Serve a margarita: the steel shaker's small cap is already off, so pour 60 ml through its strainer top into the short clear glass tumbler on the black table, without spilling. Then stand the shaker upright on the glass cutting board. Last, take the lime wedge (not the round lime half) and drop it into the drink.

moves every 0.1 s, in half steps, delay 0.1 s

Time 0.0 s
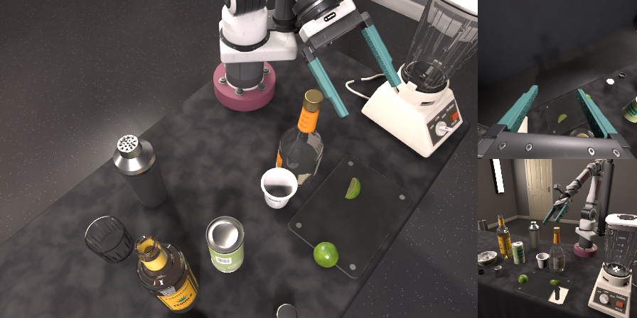C557 R550602342550553432414531460080

hold
R495500498
R487502494
R474508488
R462512484499502503500
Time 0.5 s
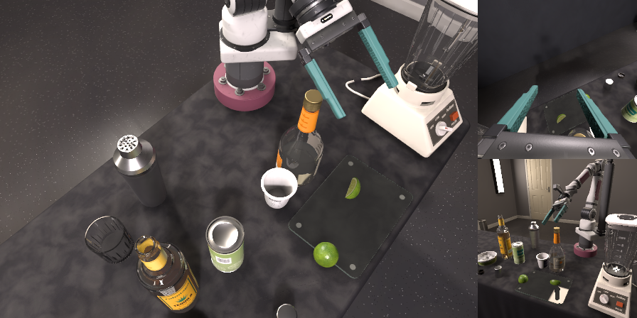C557 R548603341551553432414531460080

R446516479500502504500
R430522477500500504500
R415528478499498503500
R405534484499498503500
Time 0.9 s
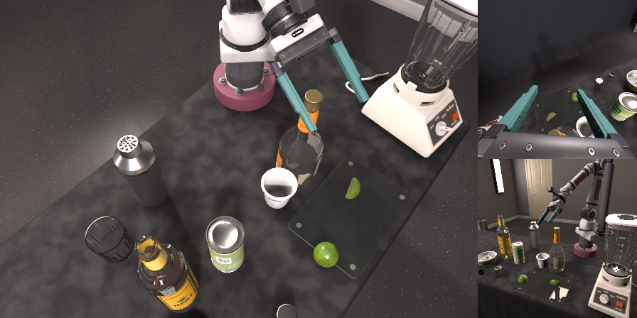C557 R536607337550554432413529460080

R399536492496496501500
R399538503496496501500
R401538515496496500500
R405540524495496498500
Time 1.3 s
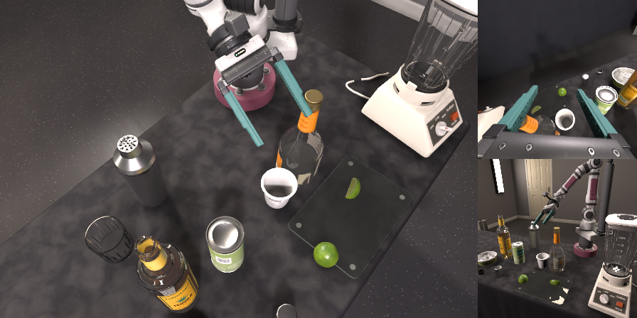C557 R512615337553551432415528455080

R408540534495498498500
R411542543495502498500
R414544551495504498500
R418546556495508498500
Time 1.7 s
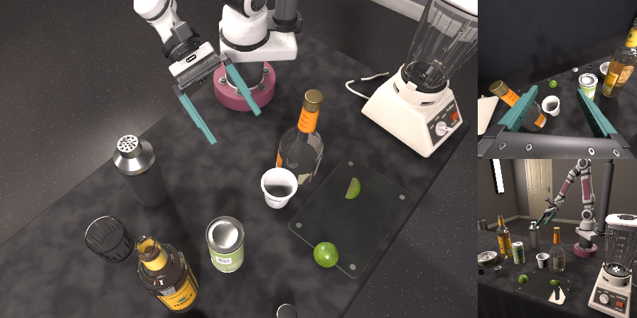C557 R496622344554547430416529454080

R421546559494510500500
R424546560490514502500
R421546557484518504500
R417548552479522508500
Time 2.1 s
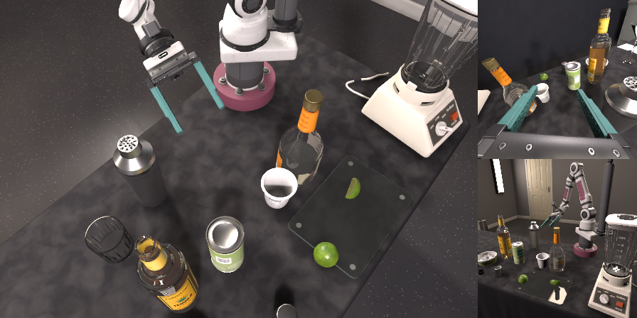C557 R479631357548540422413526459080

R415548540476524511500
R410548527474526512500
R411548513475526513500
R416548503478524515500
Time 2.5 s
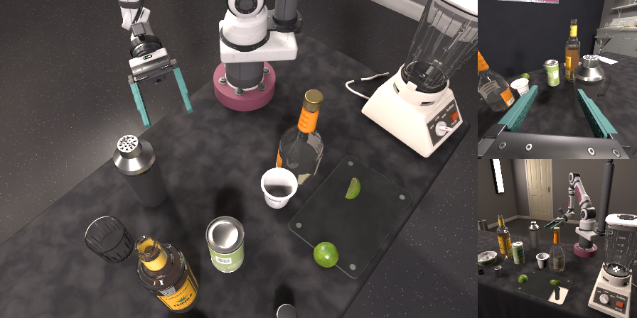C557 R458642364529524407404512473080

R428542495481520513500
R441536490485516512500
R458528490490512508500
R473520491496508506500
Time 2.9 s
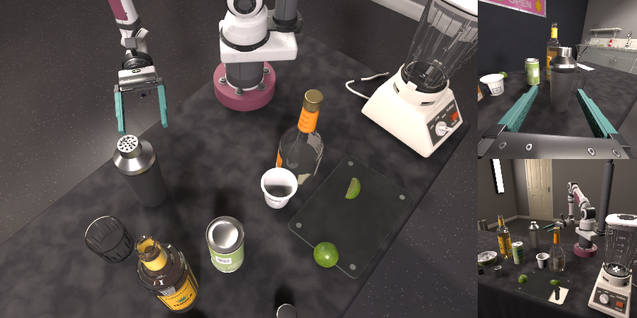C557 R447648363518515403402502483080

R485512493499506503500
hold
hold
hold
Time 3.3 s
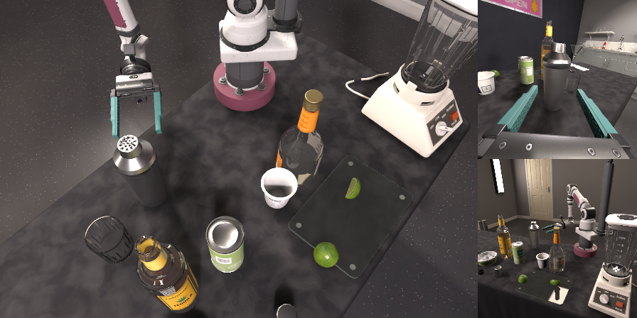C557 R444650362514514402401500486080

R502500493
R505500483
R507502468
R509502454
R512504445
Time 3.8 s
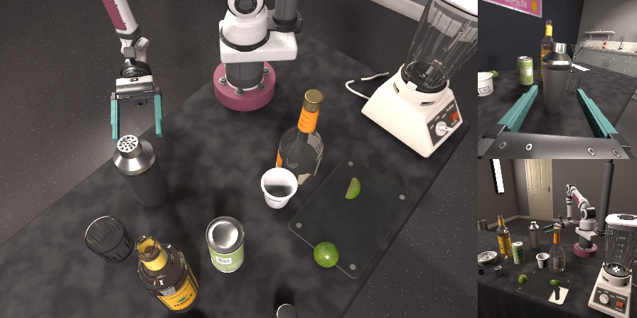C557 R445651357514514402401500486080

R511506438
R511506436
R510506439
R507508444
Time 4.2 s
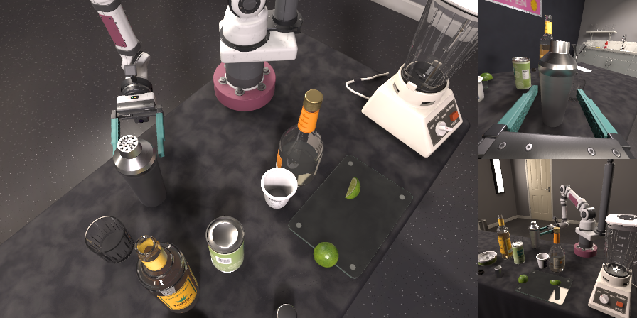C557 R447652346515514402401500485080

R505508451
R505506462
R503504473
R503502484
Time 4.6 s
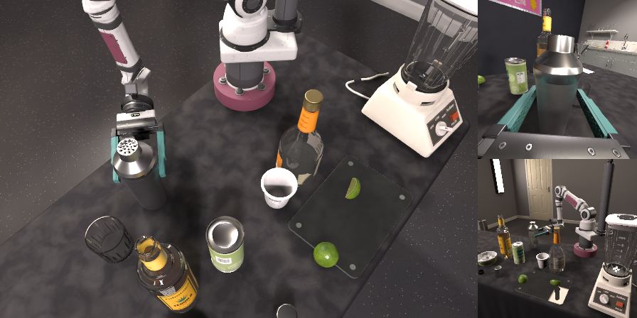C557 R449653335514514402401500486080

R501500491
R500500496
hold
hold
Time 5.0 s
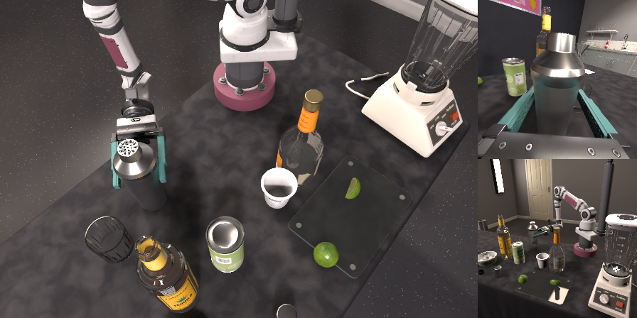C557 R449653333514514402401500486080

R500500500500500500460
R500500500500500500460
R498500501500500500460
R498500501500500500490
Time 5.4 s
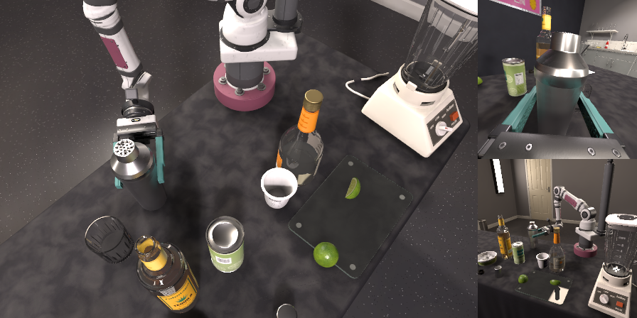C557 R449653333514514402401500486072

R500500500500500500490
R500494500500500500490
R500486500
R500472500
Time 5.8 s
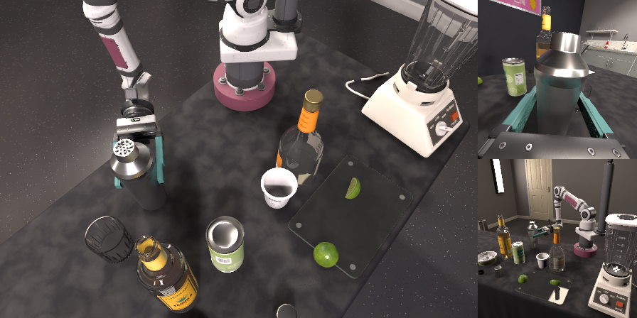C557 R449653333514514402401500486072

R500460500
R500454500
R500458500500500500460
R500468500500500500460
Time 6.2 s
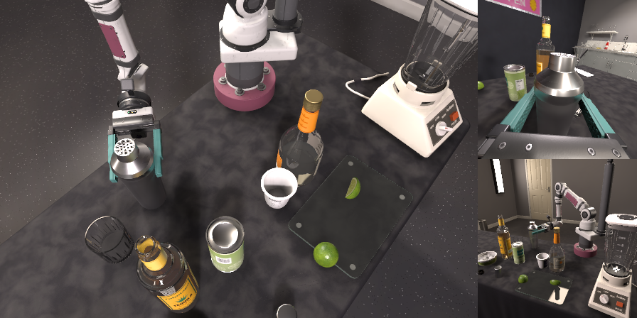C557 R449646333514514402401500486075

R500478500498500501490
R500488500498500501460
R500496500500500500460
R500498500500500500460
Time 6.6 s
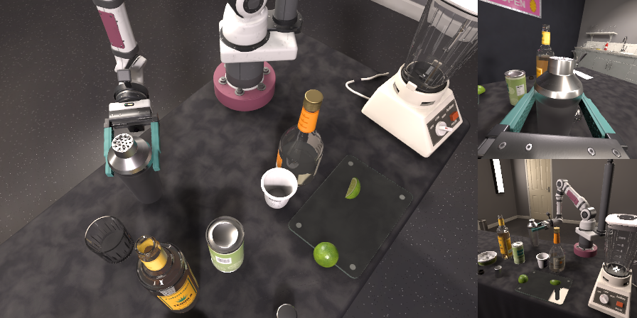C557 R449641333514514402401500486075

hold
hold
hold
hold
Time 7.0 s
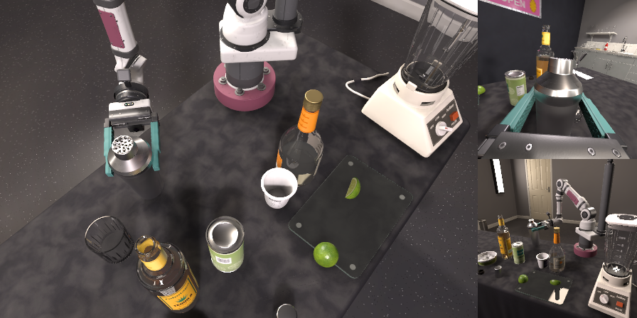C557 R449641333514514402401500486075

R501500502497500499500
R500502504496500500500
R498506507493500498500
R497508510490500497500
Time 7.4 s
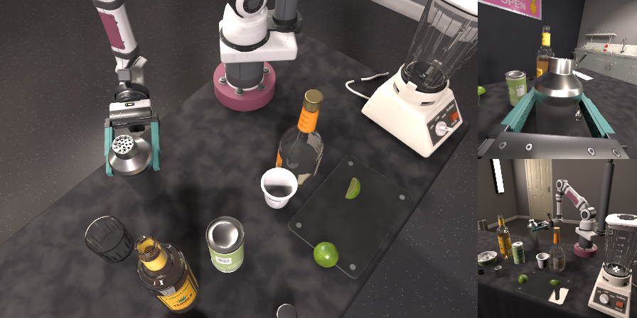C557 R449641334514512402401500486075

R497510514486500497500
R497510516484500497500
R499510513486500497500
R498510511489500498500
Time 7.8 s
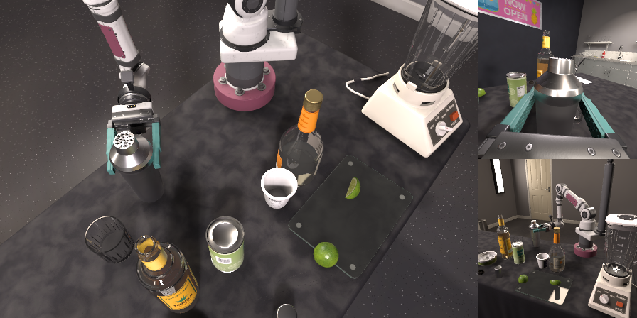C557 R448643336514502401401501486075

R499506509491500499500
R498504507496500500510
R499506503497500499500
hold
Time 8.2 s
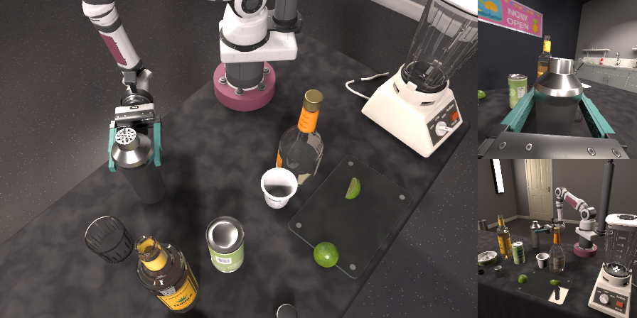C557 R448644338515495401401500485075

hold
hold
R500504500504500500500
R500510500507500502500
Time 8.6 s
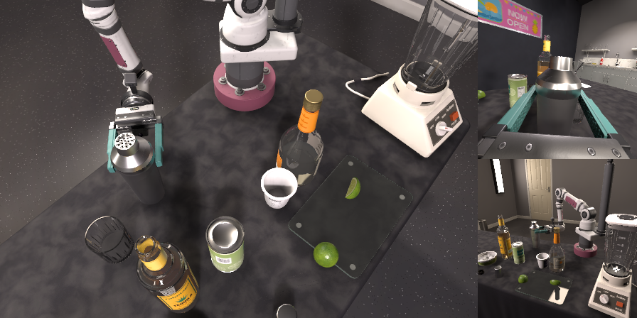C557 R448645338514495401401501485080

R499518498511500502500
R499526498516500503500
R501530497518500504500
R501528497518500504500
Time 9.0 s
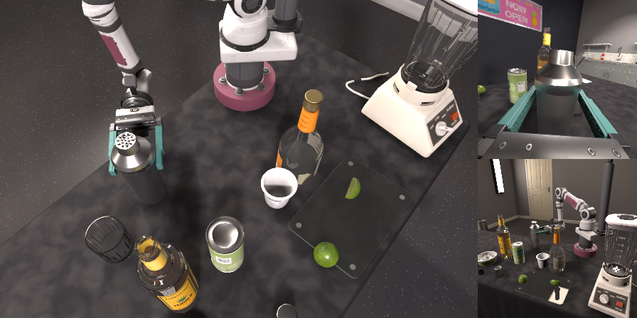C557 R448648338515502401401501486080

R499522498516500503500
R500514500511500500500
R500506500504500500500
hold
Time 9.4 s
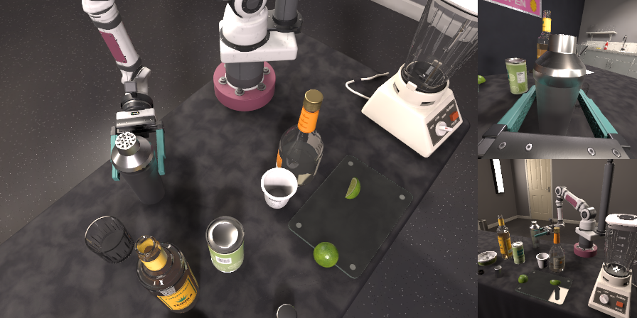C557 R448653338514513402401500486080

hold
R500500500500500500460
R500500500500500500460
R500500500500500500460
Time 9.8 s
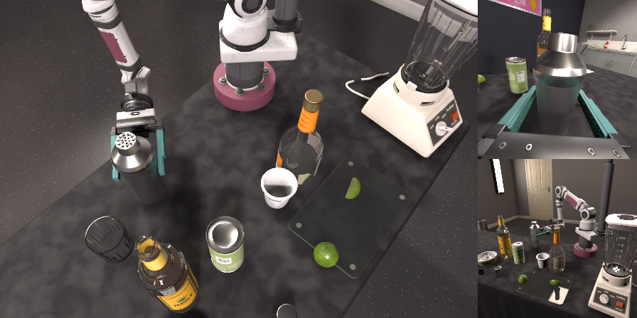C557 R448653338514514402401500486080

R500500500500500500460
R500500500500500500490
R500500500500500500490
R500500500500500500490
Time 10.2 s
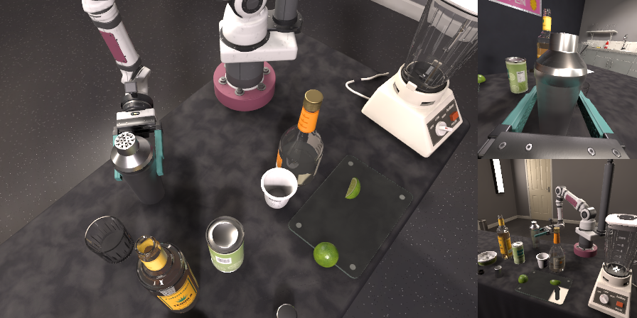C557 R448653338514514402401500485072

R500494500
R500486500
R500472500
R500460500
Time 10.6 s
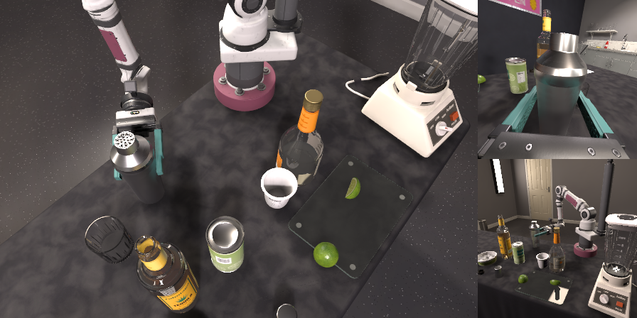C557 R448652338514514402401500486072

R500454500
R500456500
R499466498
R500478500
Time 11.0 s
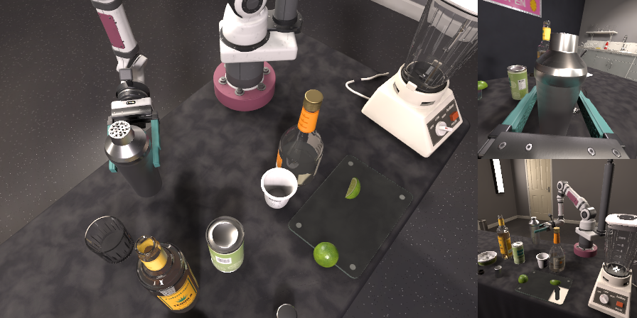C557 R448644338514514402401500486072

R500488500
hold
hold
hold
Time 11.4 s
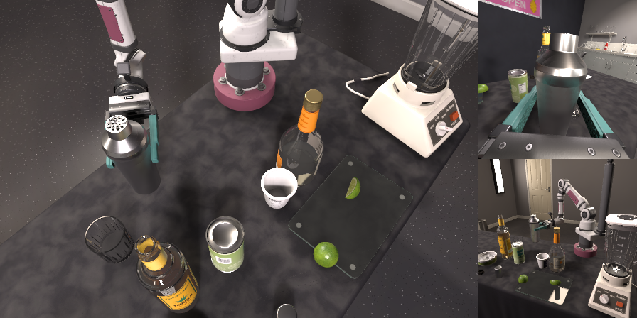C557 R448641338514514402401500485072

R501500497501500497500
R503500497502500495500
R504500494502498489500
R505502492503498484500
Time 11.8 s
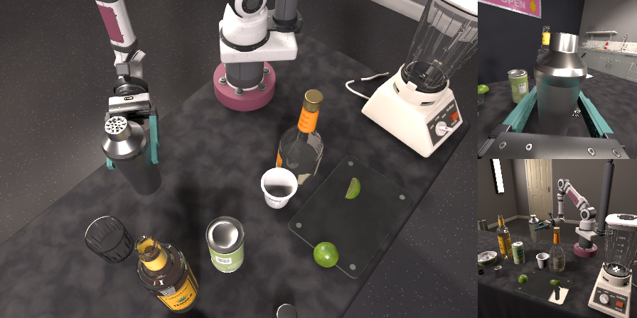C557 R448641337515514402401503485072

R509502488503498480500
R510504486506498475500
R513504483508496469500
R514506480507496468500
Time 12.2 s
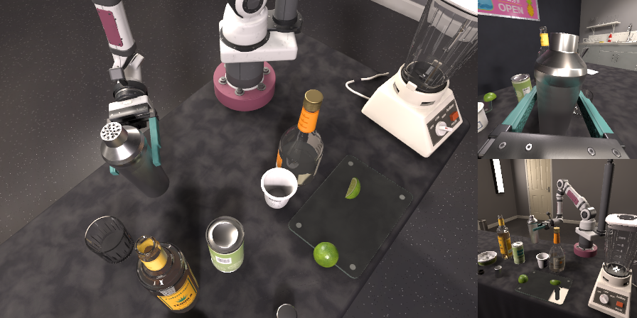C557 R450642334520515403403520484072

R514506480507498466500
R514506480508498465500
R512506481509496467500
R514508480509496467500
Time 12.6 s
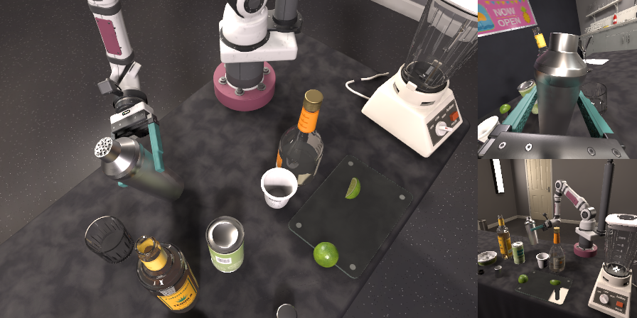C557 R453643330525515404411542483072

R515508482509496467500
R515510482509496467500
R513510483509496467500
R514510480511496466500
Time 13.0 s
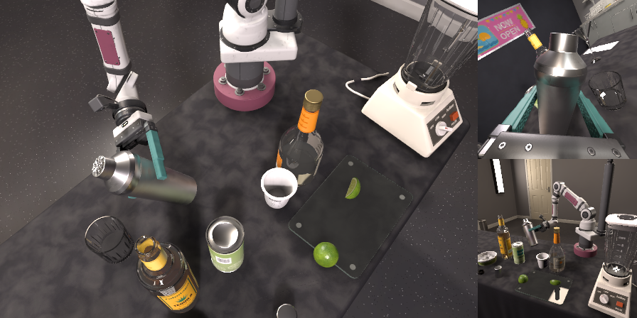C557 R456645326532514406424564484072

R514510480511498466500
R514510480511498466500
R515510482509496467500
R515508482509496467500
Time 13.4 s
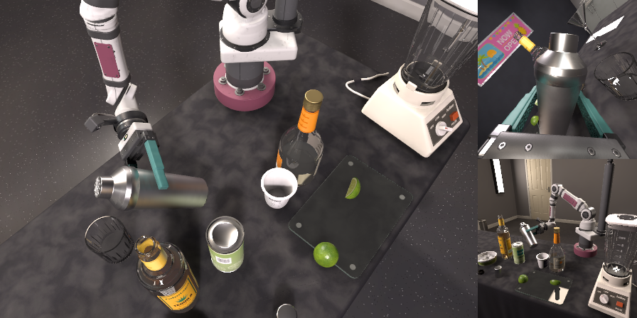C557 R459648321538512408446583489072

R513508483510496469500
R512508485509496471500
R510506488508498476500
R507504491506498481500
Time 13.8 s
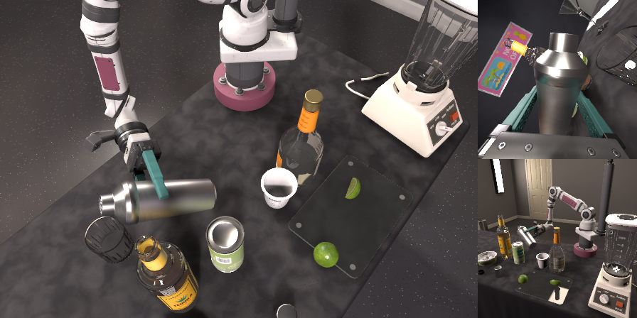C557 R462650318543510410464593493072

R504502492504498488500
R502502495504500492500
hold
hold
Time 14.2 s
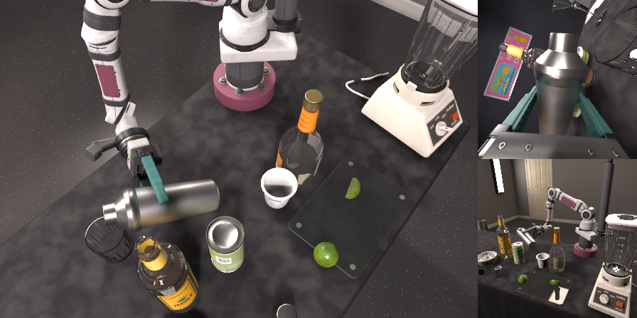C557 R463650316545508411474596496072

hold
R502500499503500497500
R504502500506500493500
R506504500512500491500
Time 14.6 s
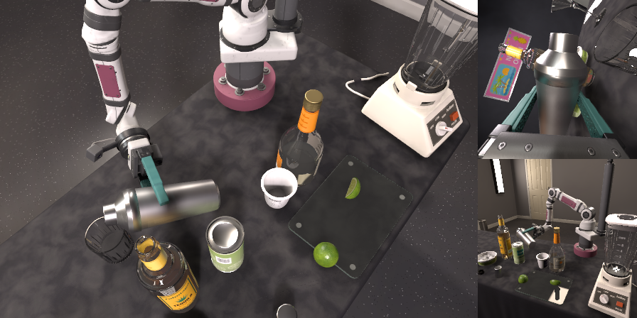C557 R463651316545509411475597497072

R506504500518500491500
R504506500526502488500
R503506501530504489500
R503504501533502490500
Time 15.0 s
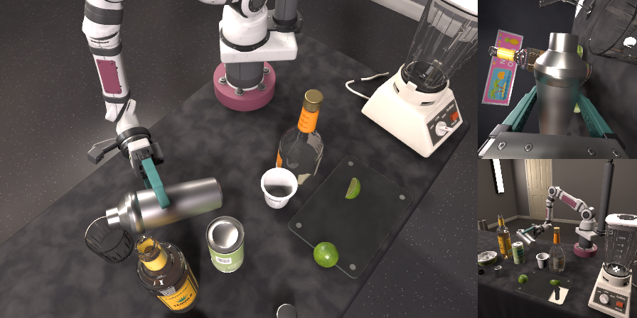C557 R464652316545519413482598513072

R501502502533500490500
R501500502533500490500
R501498502533500490500
R498498501529500492500
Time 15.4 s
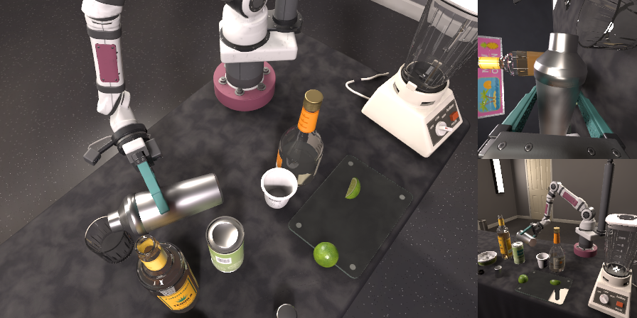C557 R465653317546534418489594533072

R498496501523498494500
R498494501517498494500
R501494502515500494500
R500494500511500494500
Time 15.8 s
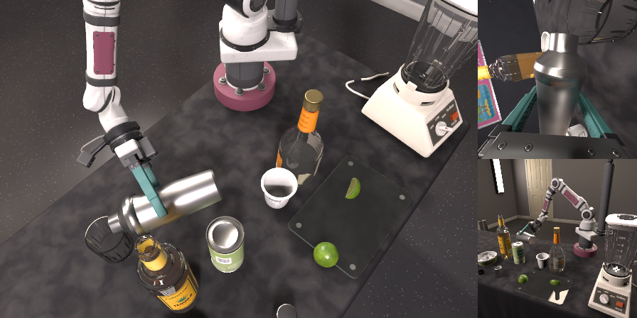C557 R465652317549546426493587550072

R500494500507498495500
R498494501504498494500
R498494501502500495500
R500496500500500496500
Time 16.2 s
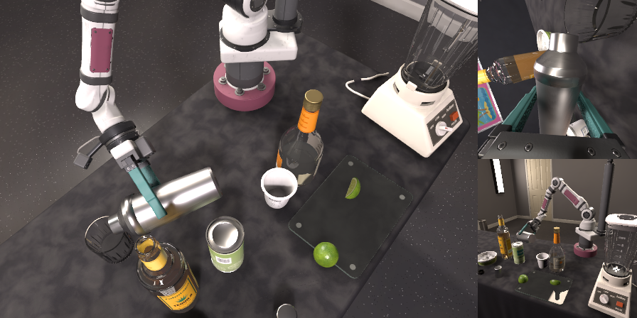C557 R464651317552549430497583555072

R500496500500500496500
hold
hold
hold
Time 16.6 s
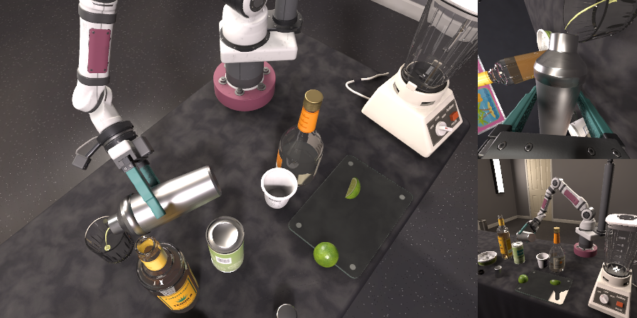C557 R464651317553548430498583556072

hold
hold
hold
hold
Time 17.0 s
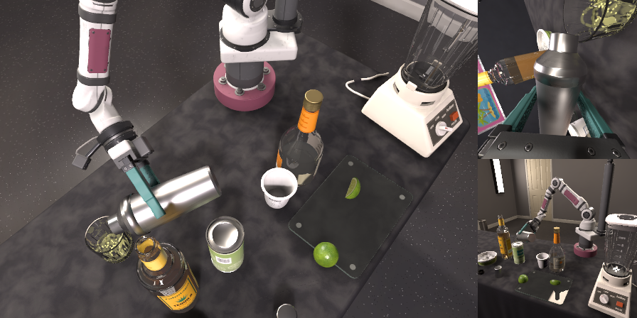C557 R464651317553548430498583556072

hold
hold
hold
hold
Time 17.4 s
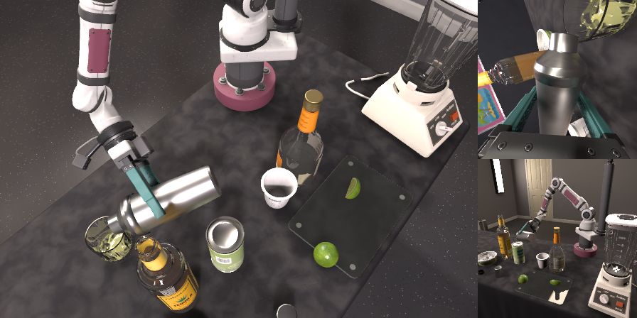C557 R464651317553548430498583556072

hold
hold
hold
hold
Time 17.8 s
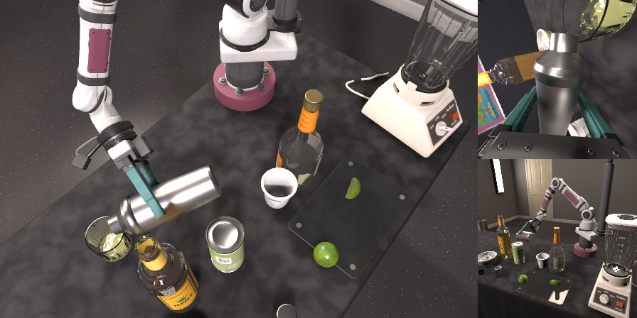C557 R464651317553548430498583556072

hold
hold
hold
hold
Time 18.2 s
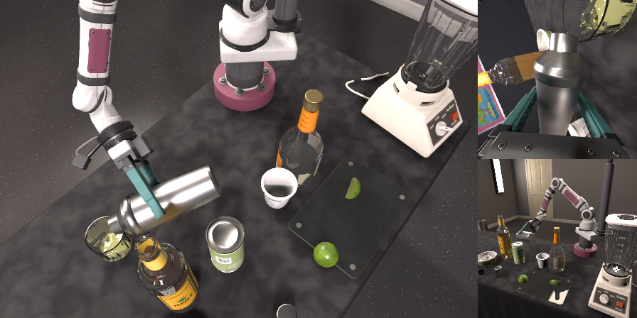C557 R464651317553548430498583556072

hold
hold
hold
hold
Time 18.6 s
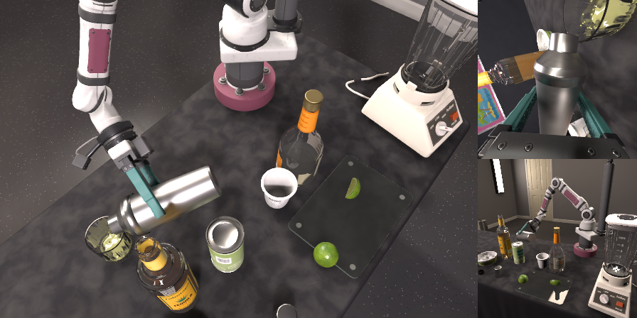C557 R464651317553548430498583556072

hold
hold
hold
hold
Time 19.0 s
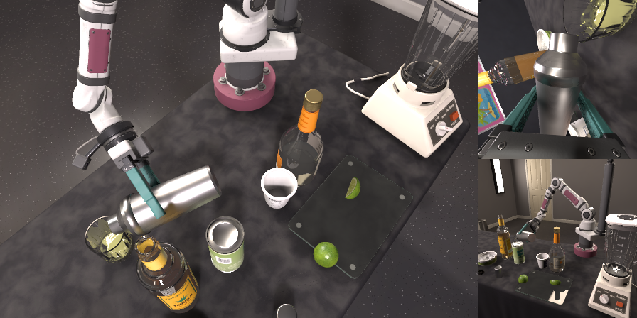C557 R464651317553548430498583556072

hold
hold
hold
hold
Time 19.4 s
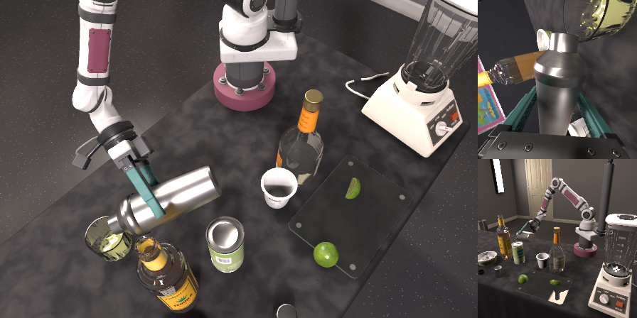C557 R464651317553548430498583556072

hold
hold
hold
hold
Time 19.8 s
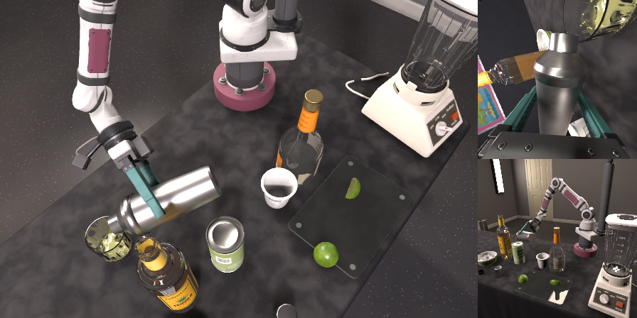C557 R464651317553548430498583556072

hold
hold
hold
R500496500501500497500
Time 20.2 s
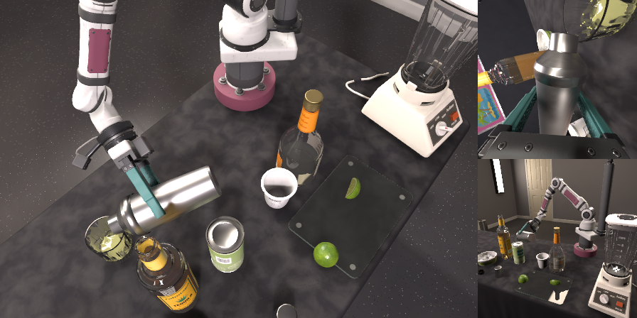C557 R464651317553548430498583556072

R497494499502500495500
R496494500502500495500
R496494500502500493500
R497494499502500493500
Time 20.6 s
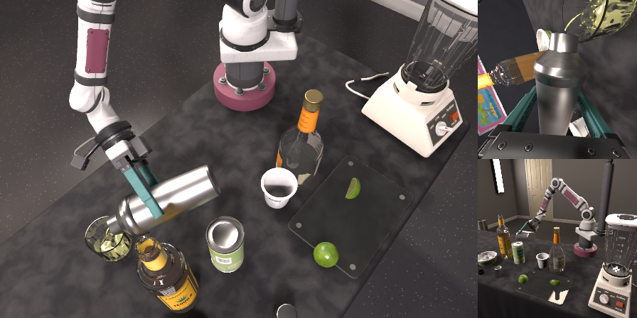C557 R464650317554548431501582557072

hold
R498496501501500497500
hold
R500498500
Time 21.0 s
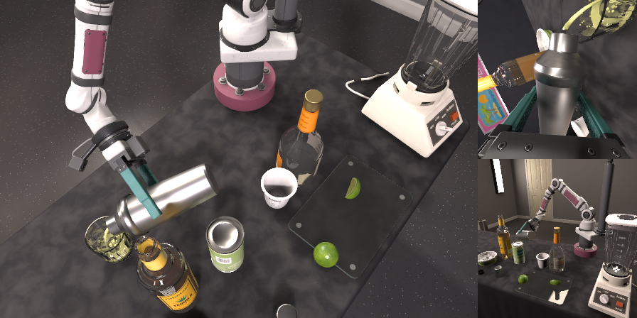C557 R464650317556546431504582558072

hold
hold
hold
hold
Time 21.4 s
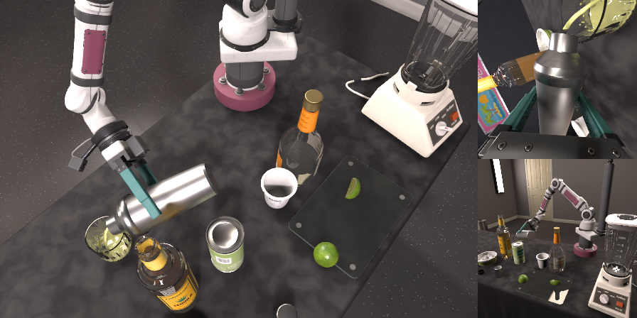C557 R464649317556546431504581558072

hold
hold
hold
hold
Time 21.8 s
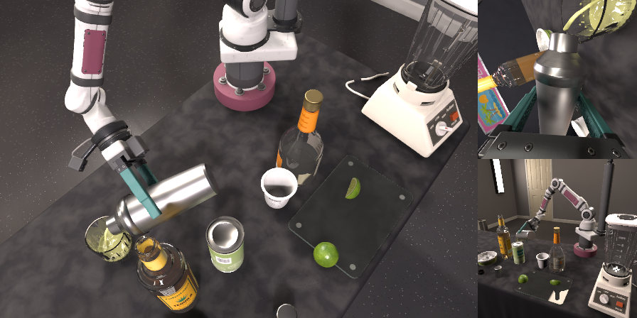C557 R464649317556546431504581558072

hold
hold
hold
hold
